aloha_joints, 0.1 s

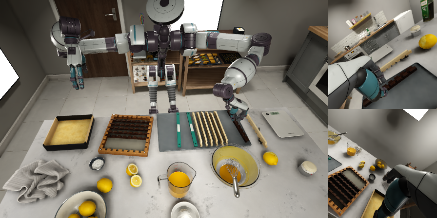R joints 100 85 -35 117 -94 92 -150, 572 -475 363, 0 -1 -100, 100 0 0, 119, tips 21 -14 152, 30 130 154, 6 130 155. L joints 136 55 -118 111 70 -107 142, 676 400 70, 0 7 -100, -1 -100 -7, 15, tips 22 -40 153, 30 -75 154, 6 -76 154. Torso joints 423. Base. Camera 1414 -140 913, -71 8 -70, 10 99 0
[2.379, 0.961, -2.058, 1.935, 1.222, -1.866, 2.470, 0.13, 0.022, -0.040, 0.153, 0.030, -0.075, 0.154, 0.006, -0.076, 0.154, 1.750, 1.476, -0.603, 2.046, -1.643, 1.612, -2.619, 1.00, 0.021, -0.014, 0.152, 0.030, 0.130, 0.154, 0.006, 0.130, 0.155, 0.423, 0.000, 0.000, 0.000]

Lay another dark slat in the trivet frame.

[2.353, 0.980, -2.073, 1.901, 1.208, -1.862, 2.501, 0.12, 0.021, -0.039, 0.154, 0.030, -0.075, 0.154, 0.006, -0.076, 0.154, 1.746, 1.480, -0.605, 2.046, -1.644, 1.607, -2.620, 1.00, 0.021, -0.014, 0.152, 0.030, 0.130, 0.154, 0.006, 0.130, 0.155, 0.424, 0.000, 0.000, 0.000]
